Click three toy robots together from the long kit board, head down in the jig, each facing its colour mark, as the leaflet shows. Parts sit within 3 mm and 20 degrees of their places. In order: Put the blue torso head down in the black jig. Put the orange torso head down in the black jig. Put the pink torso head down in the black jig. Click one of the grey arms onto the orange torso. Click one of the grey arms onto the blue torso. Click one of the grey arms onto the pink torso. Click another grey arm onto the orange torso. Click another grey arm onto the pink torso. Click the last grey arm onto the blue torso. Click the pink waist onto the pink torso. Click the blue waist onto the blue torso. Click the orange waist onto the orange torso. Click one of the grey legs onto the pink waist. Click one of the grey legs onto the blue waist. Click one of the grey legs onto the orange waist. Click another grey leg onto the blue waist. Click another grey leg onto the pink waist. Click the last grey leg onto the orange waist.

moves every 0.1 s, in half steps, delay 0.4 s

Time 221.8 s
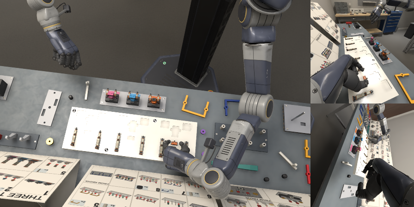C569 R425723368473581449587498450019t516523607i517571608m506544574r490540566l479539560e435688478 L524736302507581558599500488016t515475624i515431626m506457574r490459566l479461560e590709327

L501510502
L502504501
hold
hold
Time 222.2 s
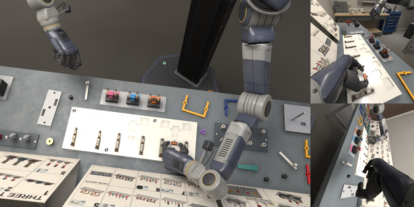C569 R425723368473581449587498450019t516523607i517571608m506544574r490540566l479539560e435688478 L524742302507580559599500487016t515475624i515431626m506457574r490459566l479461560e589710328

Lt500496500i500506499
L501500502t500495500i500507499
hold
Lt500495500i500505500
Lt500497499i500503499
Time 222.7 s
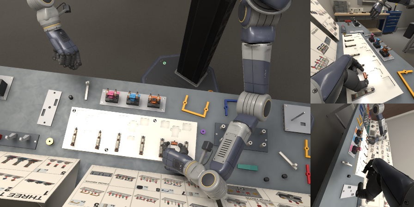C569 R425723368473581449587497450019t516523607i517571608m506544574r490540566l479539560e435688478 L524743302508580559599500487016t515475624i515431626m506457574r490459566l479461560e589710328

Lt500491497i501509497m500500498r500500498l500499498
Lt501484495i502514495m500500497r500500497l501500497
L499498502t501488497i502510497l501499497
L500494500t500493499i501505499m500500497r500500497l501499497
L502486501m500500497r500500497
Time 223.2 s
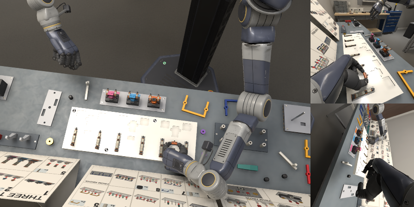C569 R425723368473581449587498450019t516523607i517571608m506544574r490540566l479539560e435688478 L524743302508580559599500487010t515471625i515437626m506457574r490459566l479461560e589710328

L503480503t500494498m500500497l500500498
L501476502m500500497r500500497l500500498
L502476501
L502478501i501507498m500500497r500499497l500499498
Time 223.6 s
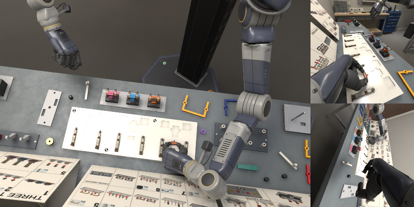C569 R425723368473581449587497450019t516523607i517571608m506544574r490540566l479539560e435688478 L524743302508580559599500487008t516470624i516437625m506456571r490459563l479460556e589710328

L502484501e502490492
L501490502
L501494502m500499498r500499498l500499499
hold
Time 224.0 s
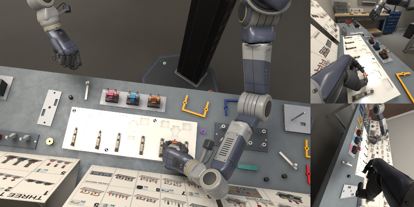C569 R425723368473581449587498450019t516523607i517571608m506544574r490540566l479539560e435688478 L524739302508580559599500487009t515470624i516437625m506456567r490459560l479460554e589710327

hold
L502498501
hold
hold
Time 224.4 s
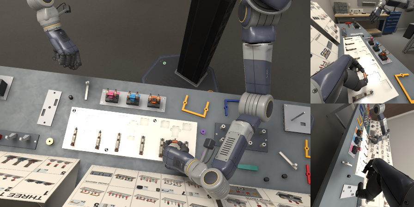C569 R425723368473581449587498450019t516523607i517571608m506544574r490540566l479539560e435687478 L524736302508580559599500487009t515471624i516437625m506456565r490458558l478459552e590709327

hold
L490476507489500501500
L475450514481498501500
L467432520472496502500
L461426526466494503500
L460430530464494502500
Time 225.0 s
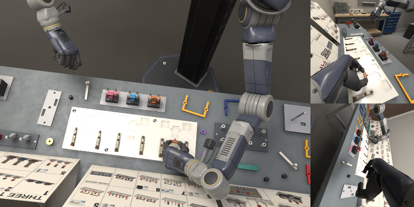C569 R425723368473581449587498450019t516523607i517571608m506544574r490540566l479539560e435687478 L524736302507581558599500487009t515471624i516437625m506455564r490458557l478458552e590708327

L462438533464494502500e499486489
L467454536465494500500
L474472540465494500500t501494499i500506498
L481494545463494500500
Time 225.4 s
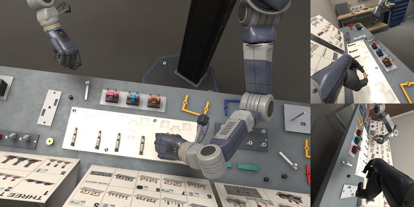C569 R425723368473581449587497450019t516523607i517571608m506544574r490540566l479539560e435687478 L516721306505592539600499491009t515471624i516437625m506455564r490458557l478458552e590708327

L486512548463494500500
L491522552465496500500t502492498
L496526551465498498500t501490498i501508498
L496520549463498498500t501489497i501510497m500500499r499499499l500500499
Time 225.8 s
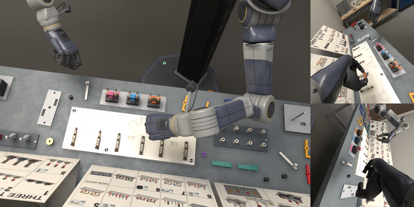C569 R425723368473581449587497450019t516523607i517571608m506544574r490540566l479539560e435687478 L509713312503599512600497496009t515471624i515437625m506455564r490458557l478458552e590707326

L493510548463500500500t501488497i502512497
L493502548463502500500t501487496i502514495
L493502546462504502500t501485496i502516495e490502499
L495506546464506502500
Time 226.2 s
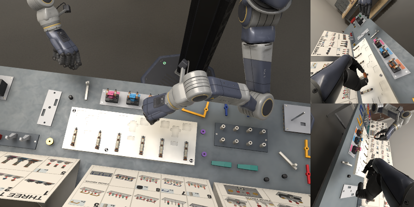C569 R425723368473581449587497450019t516523607i517571608m506544574r490540566l479539560e435687478 L507718322504599484600496500009t516470624i515437625m506455564r490458557l478458552e591712330

L499512546463506504500t501487496i502512496
L506520545463506504500t501486495i502514495
L508528546465504507500t501485495i503515495
L509530542464504509500e519508514
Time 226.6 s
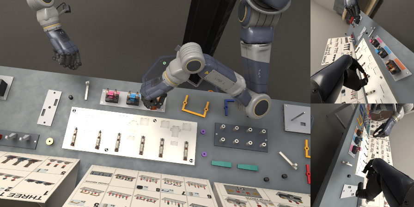C569 R425723368473581449587497450019t516523607i517571608m506544574r490540566l479539560e435687478 L505719331503590456600496499008t516470624i515438625m507455563r489457556l478458551e590714332

L509528540465504507500e513498499
L510524532469504506500e504494495
L506520523476504505500
L505524512487502502500
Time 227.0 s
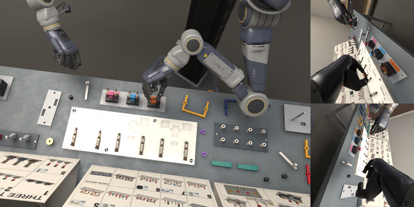C569 R425723368473581448587497450019t516523607i517571608m506544574r490540566l479539560e435687478 L505723341497575434600500496008t516470624i516438625m507455563r489457556l478458551e591718336

L503530505
L504526501t501490498i501510497
L502516501t501495499i500506498
L502510501
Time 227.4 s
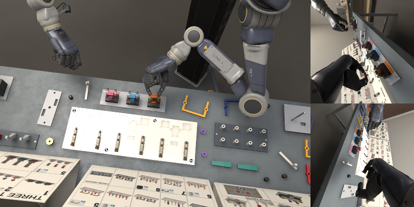C569 R425723368473581448587497450019t516523607i517571608m506544574r490540566l479539560e435688478 L506728346492559420600504492008t516470624i516438625m507455563r489457556l478458551e592717335

Lt500494498
Lr500500501l501500501
L502500501
hold
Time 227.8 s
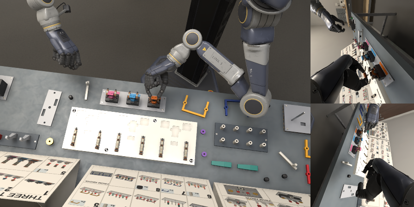C569 R425723368473581448587497450019t516523607i517571608m506544574r490540566l479539560e435688478 L506733347492559420600503493009t516471624i516438625m507455563r489457556l478458551e593716335

hold
hold
L502500501499504498500
L502502501497506495500
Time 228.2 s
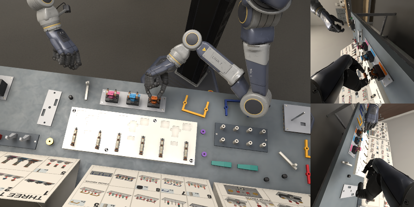C569 R425723368473581448587497450019t516523607i517571608m506544574r490540566l479539560e435688478 L506733347492559420600503493009t516471624i516438625m507455563r490457557l478458552e593716335

L502502501499504498500
L502504501500502500500
L504506501
L504506501
L502506501
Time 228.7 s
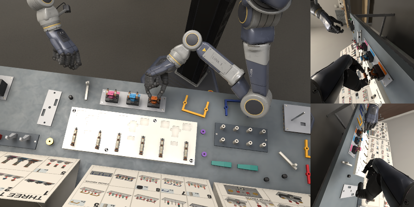C569 R425723368473581448587497450019t516523607i517571608m506544574r490540566l479539560e435688478 L506734347491559419600501490009t516471624i516438625m507455563r490457557l478458552e594715334

L502506501
L502506501
L502506501
L502506501
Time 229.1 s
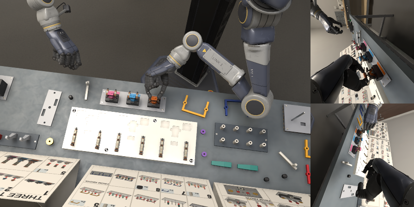C569 R425723368473581448587497450019t516523607i517571608m506544574r490540566l479539560e435688478 L506735347491559420599501489009t516471624i516438625m507455563r490457557l478458552e594715333

hold
Lt502491498i501507498
Lt502490498i501509498r500500499l500500499
L502498501t503488497i502511497
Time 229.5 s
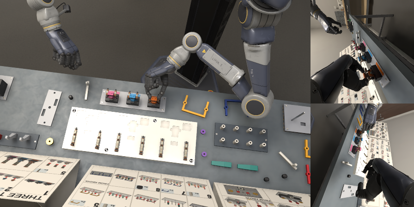C569 R425723368473581448587497450019t516523607i517571608m506544574r490540566l479539560e435687478 L506736347491559419599501489009t515471624i516438625m507455563r490457557l478458552e594715333

L502494501t503486497i502512496
L502494501t502485496i502514495
L502494501t501491498i501509497
Lt501494499i501505499
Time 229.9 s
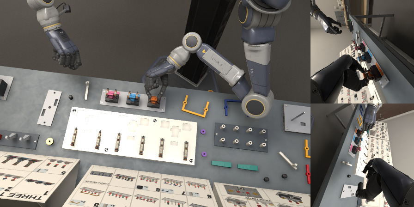C569 R425723368473581448587497450019t516523607i517571608m506544574r490540566l479539560e435688478 L506736347491558419599501490009t515471624i515438625m507455563r490457557l478458552e594715333

hold
hold
Lm500500501l501500501
hold
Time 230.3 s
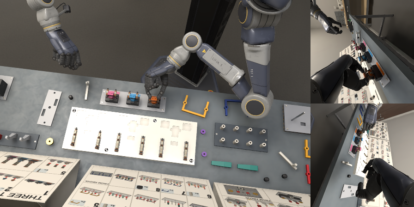C569 R425723368473581449587497450019t516523607i517571608m506544574r490540566l479539560e435688478 L506735347491559420599501489009t516470624i515438625m507455563r490457556l478458551e594715333

hold
L502500501t500497499i500503499
L502504501t500500499i500501500m500500499l500500499
Lt500502500i500498500
Lt500503500i500497500
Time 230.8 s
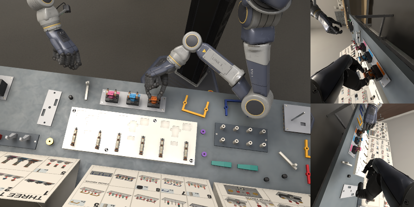C569 R425723368473581448587497450019t516523607i517571608m506544574r490540566l479539560e435687478 L506735347491559420599501489009t516471624i516437625m507455563r490457556l478458551e594715333

Lt500503500i500496500
hold
L503498503i500498500m500501504r500502502l500500502
L503494505m500501506r500502506l500501503
